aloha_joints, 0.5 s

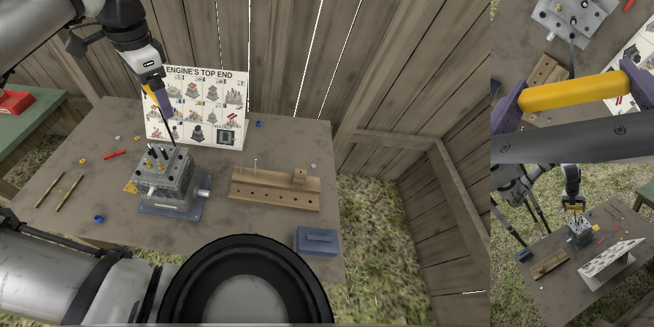R joints -84 111 71 105 64 101 25, 635 197 393, 0 -1 -100, 78 62 -1, 99. Torso joints 661. Base. Head 0 54. Camera 243 0 693, 59 0 -81, 0 -100 0
[-1.466, 1.933, 1.247, 1.826, 1.120, 1.769, 0.432, 0.90, 0.661, 0.000, 0.000, 0.000, 0.000, 0.944]

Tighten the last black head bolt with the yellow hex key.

[-1.493, 1.972, 1.143, 1.708, 1.078, 1.898, -0.684, 0.81, 0.661, 0.000, 0.000, 0.000, 0.000, 0.944]
